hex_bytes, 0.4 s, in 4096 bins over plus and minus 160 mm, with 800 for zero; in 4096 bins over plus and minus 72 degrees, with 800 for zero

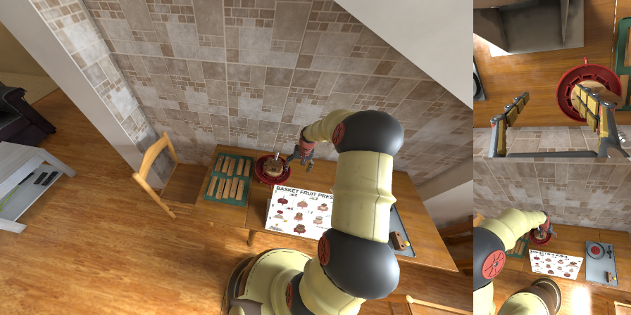R 351 793 532, 8 100 0, -97 7 24, 102. Base. Camera 1749, 0 79 61, 100 0 0

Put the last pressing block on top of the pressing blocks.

96126495282681492A3A2800800800
